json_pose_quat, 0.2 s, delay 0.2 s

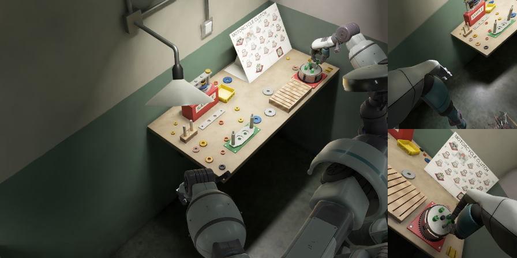R 629 -699 118, 2 -14 -99, 100 9 1, 2, tips 22 43 153, 24 76 154, 9 56 79. L 443 450 234, -25 4 -97, -95 17 25, 119, tips 22 14 152, 30 -130 154, 6 -130 154. Base. Camera -94 939 1428, 50 -47 -73, -73 -68 -6
{"right": {"position": [0.629, -0.699, 0.118], "rotation": [0.054, 0.674, 0.735, -0.044], "gripper": 0.002, "thumb": [0.022, 0.043, 0.153], "index": [0.024, 0.076, 0.154], "middle": [0.009, 0.056, 0.079]}, "left": {"position": [0.443, 0.450, 0.234], "rotation": [0.081, 0.636, -0.762, -0.097], "gripper": 0.119, "thumb": [0.022, 0.014, 0.152], "index": [0.030, -0.130, 0.154], "middle": [0.006, -0.130, 0.154]}, "base": [0.000, 0.000, 0.000]}

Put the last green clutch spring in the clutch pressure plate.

{"right": {"position": [0.628, -0.699, 0.096], "rotation": [0.059, 0.674, 0.736, -0.041], "gripper": 0.000, "thumb": [0.022, 0.050, 0.150], "index": [0.024, 0.069, 0.152]}}
